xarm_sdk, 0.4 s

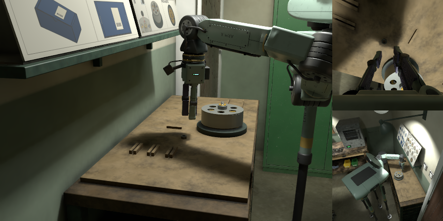R 619 -33 952, 3 -2 -100, -16 -99 1, 30. Camera 997 931 1244, -29 -92 -27, -95 30 -1
arm.set_servo_cartesian([619.5, -33.4, 952.0, 179.2, -1.7, -9.4])
arm.set_gripper_position(211)

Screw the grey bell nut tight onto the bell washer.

arm.set_servo_cartesian([642.7, -25.6, 915.1, 180.1, -0.1, -2.7])
